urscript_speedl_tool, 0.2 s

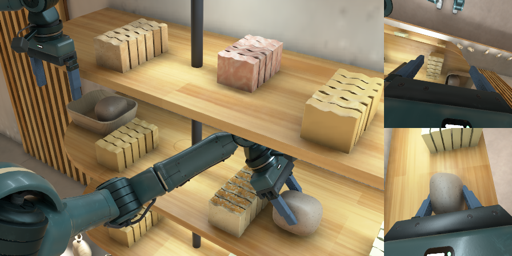R 226 638 663, 56 76 -32, -49 0 -87, 64. L -309 431 845, 0 100 0, -82 0 57, 110. Camera 1653, 0 54 84, 100 0 0

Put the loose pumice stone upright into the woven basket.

speedl(in_tool([0.007, 0.001, -0.004, -0.01, 0.03, -0.01]), a=5) # right
rq_move(130) # right
speedl(in_tool([0.000, 0.000, 0.000, 0.00, 0.00, 0.00]), a=5) # left
rq_move(0) # left
